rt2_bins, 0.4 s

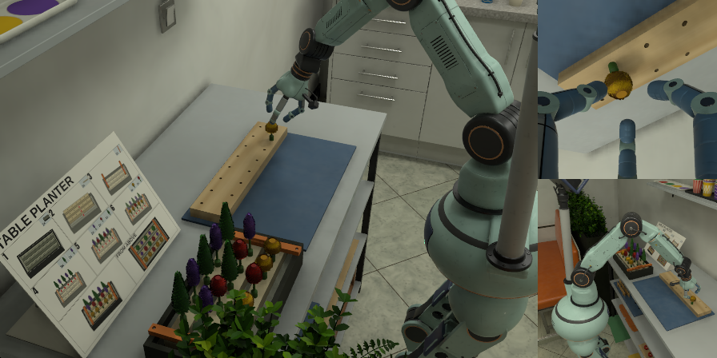R 574 -197 128, 42 7 -91, 77 50 39, 46, tips 0 -31 146, 27 16 146, -26 15 146. Base. Camera 80 1215 981, 28 -76 -59, -94 -34 0

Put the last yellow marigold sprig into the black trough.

0 130 124 127 128 128 128 173 128 128 128 128 128 128 128 128 128 128 128 128
